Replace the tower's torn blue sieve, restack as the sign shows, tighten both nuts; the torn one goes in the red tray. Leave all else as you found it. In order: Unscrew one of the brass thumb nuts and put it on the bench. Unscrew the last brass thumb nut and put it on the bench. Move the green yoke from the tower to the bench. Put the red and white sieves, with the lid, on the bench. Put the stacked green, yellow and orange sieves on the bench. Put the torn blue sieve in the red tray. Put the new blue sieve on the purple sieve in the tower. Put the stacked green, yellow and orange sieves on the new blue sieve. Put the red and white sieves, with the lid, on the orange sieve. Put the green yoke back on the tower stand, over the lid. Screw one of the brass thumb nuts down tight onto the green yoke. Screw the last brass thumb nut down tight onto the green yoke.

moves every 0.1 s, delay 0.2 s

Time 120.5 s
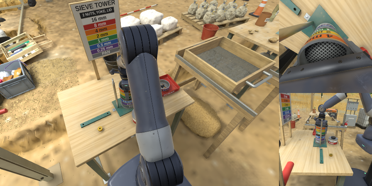C549 R479665397500600500499500600102e498549337

R500503500
R500508500
R500509499
R501507499
hold
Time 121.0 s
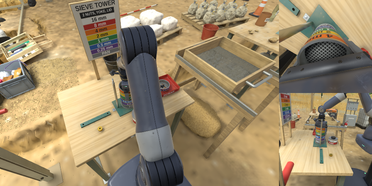C549 R479668398500600500499500600102e498551339

hold
R500501499500500500510
hold
hold
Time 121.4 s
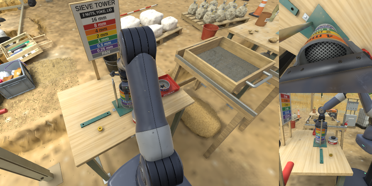C549 R479669398500600500499500600105e497551340

R501499499
hold
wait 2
R500482500
R500463500
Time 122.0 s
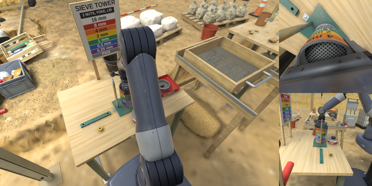C549 R479669398500600500499500600110e497551340

R501451499
R501448498
R504450493
R509456485
